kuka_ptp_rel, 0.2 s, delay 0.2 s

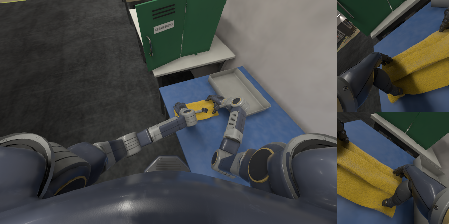R joints 30 14 -4 77 33 -66 -46, 507 -300 24, 2 11 -99, 96 27 5, 93, tips 15 -5 124, 21 103 125, 4 103 125, -13 104 121, -28 102 104. L joints -25 27 -42 67 -22 -77 87, 454 -100 24, 8 -7 -99, -96 -28 -5, 93, tips 14 5 123, 21 -103 125, 4 -103 126, -12 -103 121, -28 -101 104. Torso joints 674. Base. Head 0 62. Camera 97 -1 716, 47 0 -88, 0 -100 0

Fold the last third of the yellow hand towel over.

R: PTP_REL {A1 0.11, A2 0.24, A3 0.06, A4 1.19, A5 -0.16, A6 -1.79, A7 0.80}
R: GRIP(93.4)
R: SET_thumb({thumb_x 0.0, thumb_y -1.4, thumb_z 0.1})
R: SET_index({index_x 0.0, index_y -1.4, index_z 0.1})
R: SET_ring({ring_x 0.0, ring_y -1.9, ring_z 0.0})
R: SET_little({little_x -0.3, little_y -2.4, little_z 0.7})
L: PTP_REL {A1 0.22, A2 0.20, A3 0.42, A4 1.21, A5 1.00, A6 -0.58, A7 -1.09}
L: GRIP(92.8)
L: SET_thumb({thumb_x 0.9, thumb_y 2.0, thumb_z 1.0})
L: SET_index({index_x -0.1, index_y 2.6, index_z 0.1})
L: SET_middle({middle_x -0.6, middle_y 1.5, middle_z -0.6})
L: SET_ring({ring_x 0.0, ring_y 1.6, ring_z 0.3})
L: SET_little({little_x -0.2, little_y 1.9, little_z 1.6})
